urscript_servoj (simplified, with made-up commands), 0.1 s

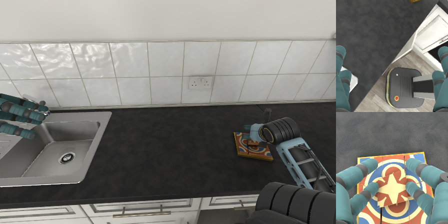R joints -41 28 63 128 32 -76 121, 278 -638 65, 42 -57 -71, -81 -58 0, 34, tips 19 -25 131, 19 25 131, -19 27 131, -19 -26 131. L joints 97 27 -70 64 -49 89 -122, 519 22 309, -21 -75 -63, -94 -3 34, 112, tips 19 66 131, 19 -66 131, -19 -66 131, -19 66 131. Torso joints 606. Base. Camera 123 -55 520, 65 -49 -58, -60 -80 0
right: servoj([-0.7123, 0.4889, 1.0916, 2.2371, 0.5548, -1.3284, 2.1084])
right: rq_move(177)
right: set_thumb([0.019, -0.025, 0.131])
right: set_index([0.019, 0.025, 0.131])
right: set_middle([-0.019, 0.027, 0.131])
right: set_ring([-0.019, -0.026, 0.131])
left: servoj([1.6894, 0.4675, -1.2188, 1.1219, -0.8519, 1.5557, -2.1274])
left: rq_move(0)
left: set_thumb([0.019, 0.066, 0.131])
left: set_index([0.019, -0.066, 0.131])
left: set_middle([-0.019, -0.066, 0.131])
left: set_ring([-0.019, 0.066, 0.131])
set_torso([0.606])
set_base([0.000, 0.000, 0.0000])

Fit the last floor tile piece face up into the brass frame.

right: servoj([-0.7049, 0.4898, 1.0713, 2.2197, 0.5222, -1.3254, 2.1285])
right: rq_move(178)
right: set_middle([-0.019, 0.011, 0.127])
right: set_ring([-0.019, -0.011, 0.127])
left: servoj([1.6890, 0.4681, -1.2186, 1.1229, -0.8516, 1.5556, -2.1276])
